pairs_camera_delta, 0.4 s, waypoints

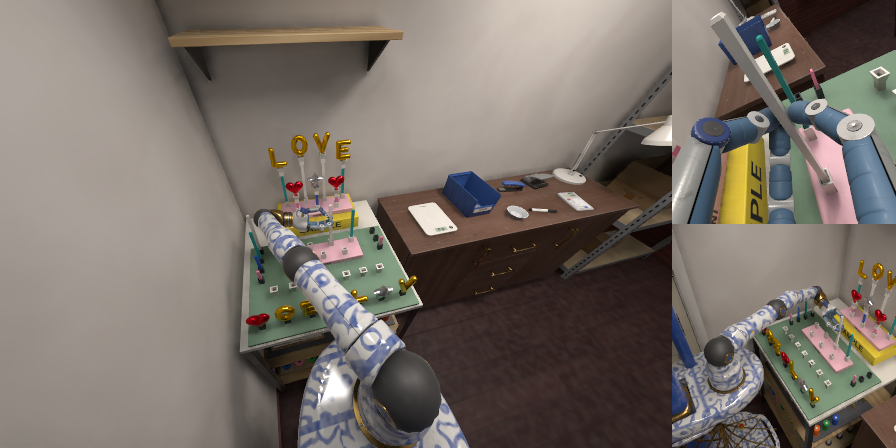R -26 -12 900, 96 3 28, -7 99 14, 8, tips 0 -12 146, 16 3 147, -7 0 144. Base. Head -14 45. Camera 813, 0 -71 -71

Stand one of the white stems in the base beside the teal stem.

position x=-1 y=-2 z=-3 rotation rx=+0.0 ry=-0.8 rz=+0.7 grip=+31 thumb thumb_x=+0 thumb_y=-15 thumb_z=+0 index index_x=+11 index_y=+12 index_z=+0 middle middle_x=-16 middle_y=+12 middle_z=+3 | base forward=+0 left=+0 turn_left=+0.0
